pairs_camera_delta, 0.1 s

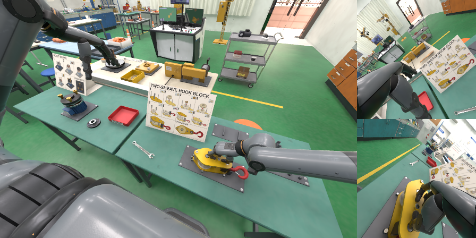R 197 200 589, 0 68 73, -88 -35 33, 12, tips 18 27 107, 26 66 109, 6 44 75, -13 40 66. L -273 -181 429, 0 68 73, -40 67 -62, 96, tips 17 13 122, 29 -106 123, 6 -107 125, -18 -107 121. Base. Camera 1437, 0 -68 -73

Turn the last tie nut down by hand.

R: position x=-1 y=+1 z=+1 rotation rx=-0.5 ry=-8.2 rz=-8.8 grip=+1 thumb thumb_x=+0 thumb_y=+0 thumb_z=+0 index index_x=+0 index_y=+0 index_z=+0 middle middle_x=+0 middle_y=+0 middle_z=+0 ring ring_x=+0 ring_y=+0 ring_z=+0 | L: position x=+0 y=+0 z=+0 rotation rx=-0.1 ry=+0.0 rz=+0.0 | base forward=+0 left=+0 turn_left=+0.0
